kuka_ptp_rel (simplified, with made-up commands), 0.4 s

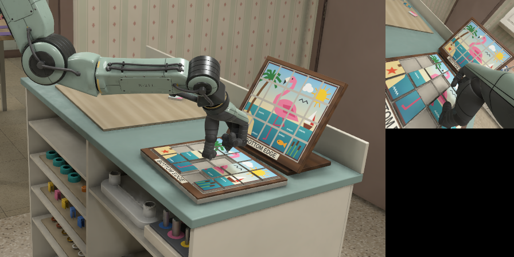R joints 13 18 78 32 -75 -61, 644 -9 62, 1 0 -100, 70 71 1, 29, tips 22 23 129, 22 90 130, 8 52 89, -14 49 79. Torso joints 818. Base. Camera 377 -1286 611, 14 93 -35, 99 -12 7

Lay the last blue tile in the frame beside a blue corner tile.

PTP_REL {A1 0.24, A2 -1.10, A3 1.86, A4 0.61, A5 -2.12, A6 -1.98}
GRIP(29.1)
